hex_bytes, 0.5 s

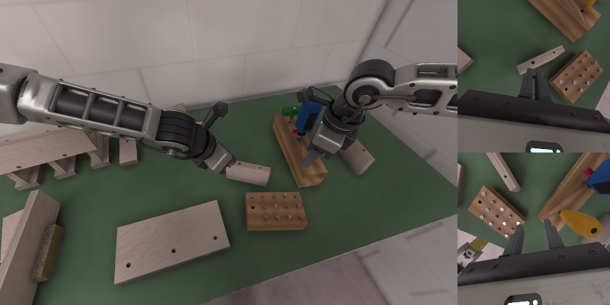R 201 375 304, -10 99 11, 54 -3 84, 38. L 3 405 317, 46 82 35, 61 0 -79, 6. Base. Head 0 50. Camera 538, 0 77 64, 100 0 0

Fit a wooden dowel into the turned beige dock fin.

800800800800800800A688777FE883800800800FFF800800800800800
